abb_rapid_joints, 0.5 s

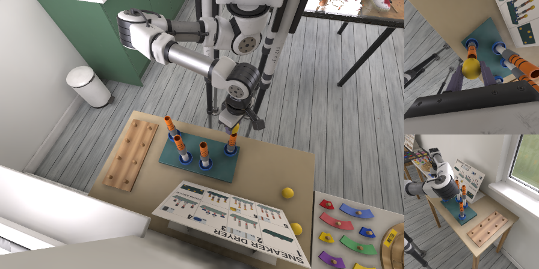R joints 70 104 -75 138 -70 89 10, 546 13 251, 0 0 -100, 86 -50 0, 38. Torso joints 670. Base. Camera 853 -4 815, -41 -13 -90, -19 98 -6
MoveAbsJ [70.0,104.4,-75.2,138.2,-69.6,89.0,10.1], vmax, fine, tool0;
g_MoveTo 38.1;
Set_torso [670.5];
Set_base [0.0,0.0,0.0];

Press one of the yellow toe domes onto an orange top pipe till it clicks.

MoveAbsJ [67.6,103.5,-79.5,137.7,-73.3,87.0,11.1], vmax, fine, tool0;
g_MoveTo 24.5;
